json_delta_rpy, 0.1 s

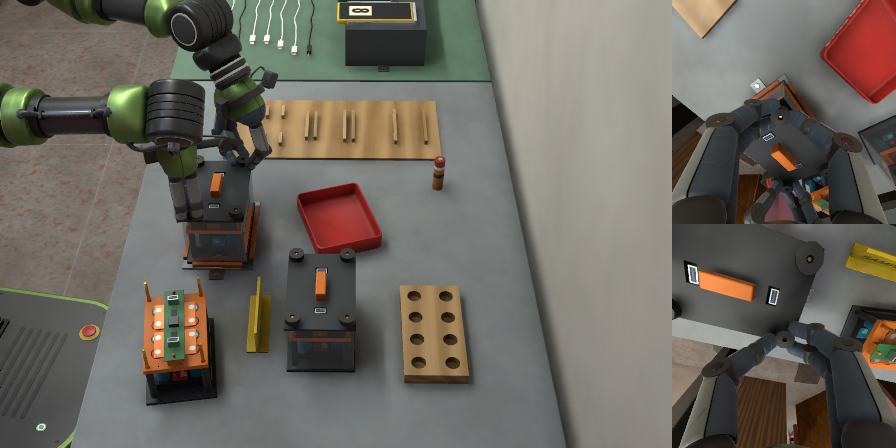R 573 -143 118, 0 0 -100, 51 -86 0, 10, tips 0 -16 144, 12 14 146, -12 10 145. L 631 -13 117, 0 0 -100, 86 -51 0, 10, tips 0 13 144, 12 -13 146, -12 -15 146. Base. Camera 983 -1060 1004, -14 71 -69, 98 19 0

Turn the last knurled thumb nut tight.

{"right": {"position": {"x": 0.3, "y": -0.4, "z": 0.4}, "rotation": {"roll": 0.0, "pitch": 0.1, "yaw": -6.4}, "grip": 0.00, "thumb": {"thumb_x": 0.0, "thumb_y": 1.6, "thumb_z": -1.0}, "index": {"index_x": 0.0, "index_y": -1.1, "index_z": -0.5}, "middle": {"middle_x": 0.0, "middle_y": -1.1, "middle_z": -0.5}}, "left": {"position": {"x": -0.3, "y": 0.0, "z": 0.0}, "rotation": {"roll": 0.0, "pitch": 0.1, "yaw": -6.5}, "grip": 0.00, "thumb": {"thumb_x": 0.0, "thumb_y": 2.2, "thumb_z": 2.1}, "index": {"index_x": 0.0, "index_y": -1.5, "index_z": 1.3}, "middle": {"middle_x": 0.0, "middle_y": -1.6, "middle_z": 1.3}}}
